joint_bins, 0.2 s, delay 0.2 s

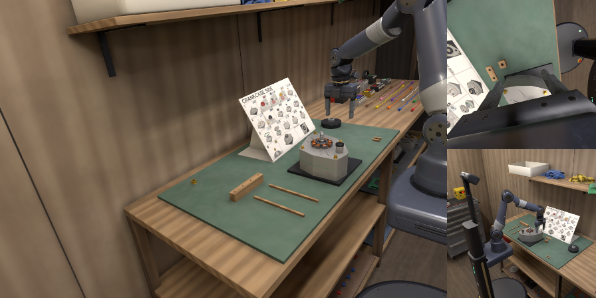R joints 26 27 89 0 64 65, 445 -189 184, 0 0 -100, -100 1 0, 83. Torso joints 529. Base. Camera -9 923 581, 66 -64 -40, -73 -67 -13

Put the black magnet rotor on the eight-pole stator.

128 128 128 128 128 128 194 128 128 104 128
